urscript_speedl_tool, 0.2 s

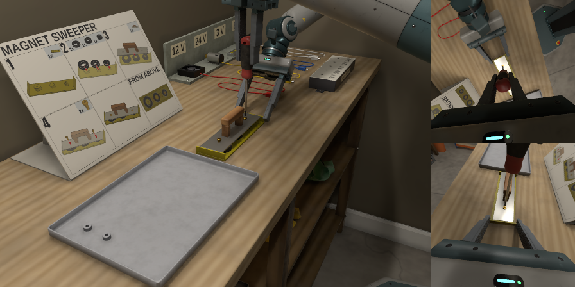R 96 451 1003, -35 71 -62, -87 0 49, 75. L 76 285 963, 0 100 0, 71 -1 -70, 32. Camera 473, 0 48 88, 100 0 0

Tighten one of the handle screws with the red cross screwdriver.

speedl(in_tool([0.000, 0.000, 0.000, 0.00, 0.00, 0.00]), a=5) # right
rq_move(125) # right
speedl(in_tool([0.004, -0.002, 0.002, 0.00, 0.01, -2.22]), a=5) # left
rq_move(254) # left
